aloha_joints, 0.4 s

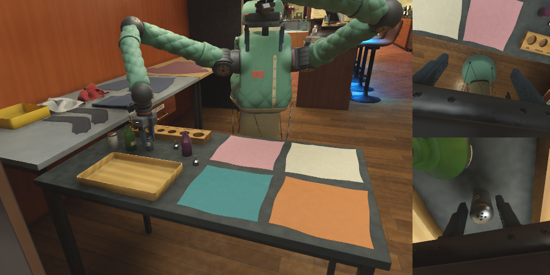R joints -36 122 15 104 -69 61 -50, 705 -556 43, 0 0 -100, -96 29 0, 50. L joints 116 20 -84 94 115 -102 61, 678 -79 403, 0 0 -100, -29 -96 0, 110. Torso joints 455. Base. Camera 1753 -198 525, -91 -9 -41, -8 100 -5
[2.021, 0.350, -1.461, 1.647, 2.014, -1.784, 1.073, 1.00, -0.624, 2.133, 0.269, 1.817, -1.198, 1.072, -0.871, 0.45, 0.455, 0.000, 0.000, 0.000]

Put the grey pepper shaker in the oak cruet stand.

[2.021, 0.350, -1.461, 1.647, 2.014, -1.784, 1.073, 1.00, -0.625, 2.133, 0.269, 1.817, -1.197, 1.073, -0.872, 0.37, 0.455, 0.000, 0.000, 0.000]
